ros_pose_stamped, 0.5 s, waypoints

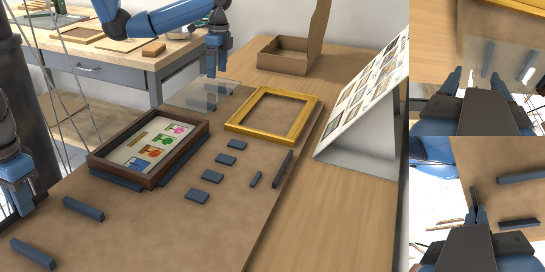R 340 -304 41, 0 0 -100, 100 2 0, 8. L 421 390 78, 0 -8 -100, 0 -100 8, 69. Base. Camera 885 -563 515, -40 74 -55, 88 47 -2
right_pose: {position: {x: 0.3405, y: -0.3043, z: 0.0414}, orientation: {x: 0.702, y: 0.713, z: -0.001, w: 0.001}}
right_gripper: {position: 0.0081}
left_pose: {position: {x: 0.4213, y: 0.3903, z: 0.0785}, orientation: {x: 0.999, y: -0.002, z: 0.001, w: 0.038}}
left_gripper: {position: 0.0690}
base: {forward: 0.0000, left: 0.0000, turn_left: 0.000}

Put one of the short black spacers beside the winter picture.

right_pose: {position: {x: 0.3493, y: -0.2826, z: 0.0794}, orientation: {x: 0.639, y: 0.769, z: -0.004, w: -0.004}}
right_gripper: {position: 0.0061}
left_pose: {position: {x: 0.4213, y: 0.3904, z: 0.0784}, orientation: {x: 0.999, y: -0.002, z: 0.000, w: 0.038}}
base: {forward: 0.0001, left: 0.0000, turn_left: 0.000}
